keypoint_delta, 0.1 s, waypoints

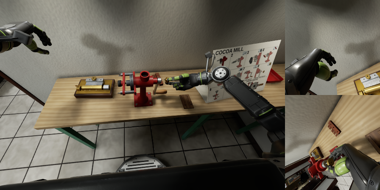R 133 420 397, -100 -1 -9, -5 87 49, 20, tips 15 28 124, 24 64 126, 6 62 125, -10 43 56, -22 42 51. L -375 242 405, -4 89 46, 9 46 -88, 20, tips 15 -29 124, 24 -64 125, 6 -64 125, -10 -40 66, -21 -39 60. Base. Head -5 54. Camera 585, 0 81 59, 100 0 0

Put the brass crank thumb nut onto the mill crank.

R497498500500516508502489493t502515496i498490497m500495498r500500500l500500500 L500500500501502496499498504t500500500m500500500r500500500l499500500 B500499500 E500500
